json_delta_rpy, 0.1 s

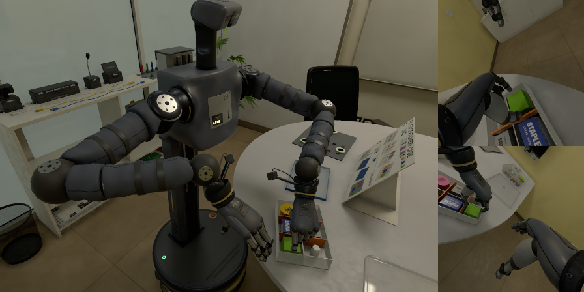R 440 -281 175, 0 0 -100, 97 26 0, 96, tips 15 -12 123, 21 106 124, 4 106 125, -13 107 122, -28 104 102. L 509 -107 66, 0 0 -100, -50 86 0, 35, tips 14 -13 124, 14 -80 125, 6 -45 63, -10 -43 56, -22 -42 51. Base. Camera 653 -647 705, -55 66 -52, 76 65 2

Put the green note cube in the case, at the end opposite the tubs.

{"left": {"position": {"x": 0.0, "y": -0.1, "z": 0.9}, "grip": 0.37, "middle": {"middle_x": 0.0, "middle_y": 1.0, "middle_z": 3.5}, "ring": {"ring_x": 0.1, "ring_y": 1.1, "ring_z": 2.2}, "little": {"little_x": 0.3, "little_y": 1.0, "little_z": 2.4}}}
